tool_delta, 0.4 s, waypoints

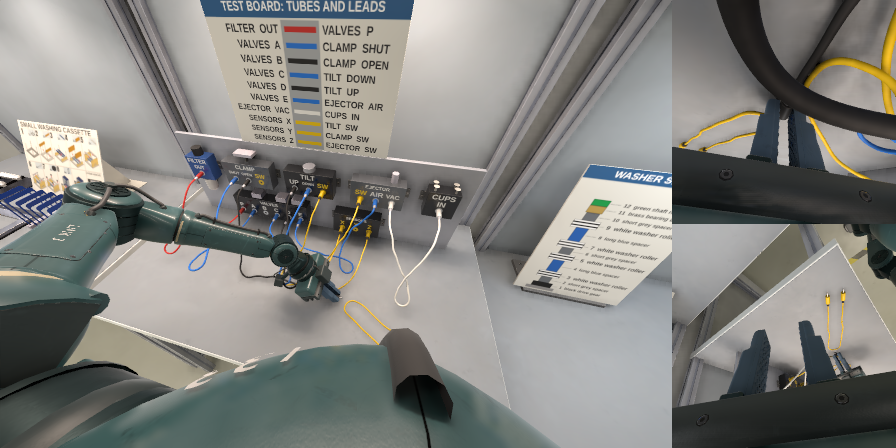R 482 310 29, -28 92 27, -69 1 -73, 28. L -4 575 299, 57 82 -11, 20 -1 98, 10. Base. Head 15 45. Camera 591, 0 71 71, 100 0 0

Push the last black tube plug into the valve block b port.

R500500500 L488428397484500477490 B500500500
